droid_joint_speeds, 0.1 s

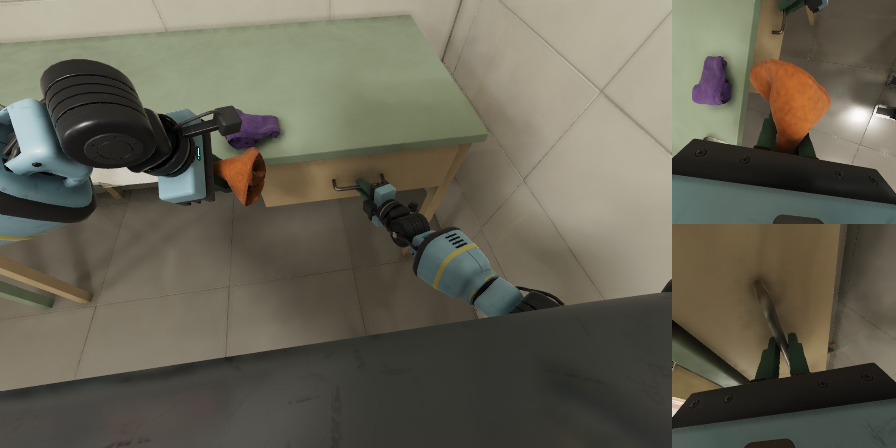R joints 53 17 -39 60 -137 -4 -98, 678 -149 676, 90 38 -22, -25 2 -97, 13. L joints 97 41 -66 120 62 -87 -21, 514 128 931, 40 -21 -89, -91 0 -41, 18. Torso joints 391. Base. Head -8 58. Camera 188 -10 1280, 52 -7 -85, -14 -99 0

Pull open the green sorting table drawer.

[0.00, 0.00, 0.00, 0.00, 0.00, 0.00, 0.00, 0.93, 0.00, 0.00, 0.00, 0.00, 0.00, 0.00, 0.00, 0.92, 0.000, 0.000, 0.000, 0.00, 0.00, 0.00]
